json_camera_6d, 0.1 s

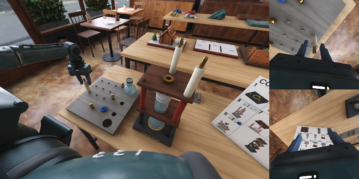R 451 95 144, -1 71 70, -78 -45 44, 88. L -298 -43 664, 0 71 71, -99 -11 10, 42. Base. Head 27 45. Camera 1273, 0 -71 -70
{"right": {"position": [0.451, 0.095, 0.144], "rotation": [-0.630, 0.541, -0.557, -0.776, -0.447, 0.445], "gripper": 0.088}, "left": {"position": [-0.298, -0.043, 0.664], "rotation": [-0.147, 0.698, -0.701, -0.989, -0.106, 0.101], "gripper": 0.042}, "base": [0.000, 0.000, 0.000], "head": [0.469, 0.779]}

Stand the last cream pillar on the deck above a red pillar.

{"right": {"position": [0.451, 0.095, 0.145], "rotation": [-0.630, 0.541, -0.557, -0.776, -0.447, 0.445], "gripper": 0.088}, "left": {"position": [-0.299, -0.038, 0.668], "rotation": [-0.146, 0.700, -0.699, -0.989, -0.106, 0.102], "gripper": 0.042}, "base": [0.000, 0.000, 0.000], "head": [0.469, 0.779]}
